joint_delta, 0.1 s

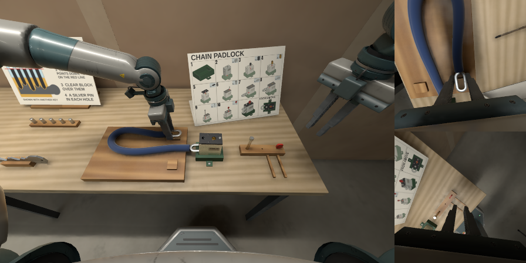R joints 132 67 -111 132 -67 93 -56, 410 -338 202, 0 0 -100, -87 -49 0, 22. L joints 109 32 -115 118 -82 64 -9, 518 110 47, 0 -10 -100, 100 1 0, 36. Torso joints 637. Base. Head 0 50. Camera 132 -1 518, 64 0 -77, 0 -100 0

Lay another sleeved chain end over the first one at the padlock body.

R500500500501500500500500 L522505516500529519491464
